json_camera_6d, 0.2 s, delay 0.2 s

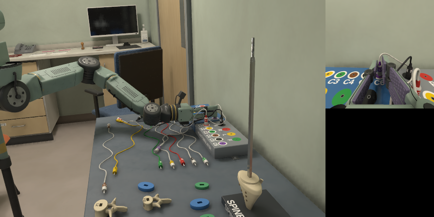R 199 7 1222, 98 -6 17, 18 27 -94, 11. Base. Camera 1221, -6 -95 -30
{"arm": {"position": [0.199, 0.007, 1.222], "rotation": [-0.010, -0.960, -0.280, 0.182, 0.274, -0.944], "gripper": 0.011}, "base": [0.000, 0.000, 0.000]}

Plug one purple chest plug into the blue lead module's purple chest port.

{"arm": {"position": [0.201, 0.025, 1.228], "rotation": [0.006, -0.960, -0.279, 0.184, 0.275, -0.944], "gripper": 0.000}, "base": [0.000, 0.000, 0.000]}
